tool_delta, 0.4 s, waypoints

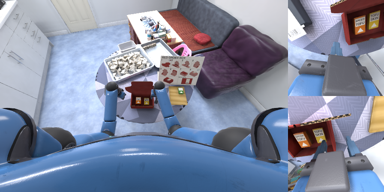R 107 781 402, 0 99 12, 100 0 0, 64. L -185 750 380, 11 98 14, 90 -4 -43, 0. Base. Head 0 62. Camera 897, 0 88 47, 100 0 0

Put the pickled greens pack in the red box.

R522636512499507501500 L500500500500500500501 B500500500
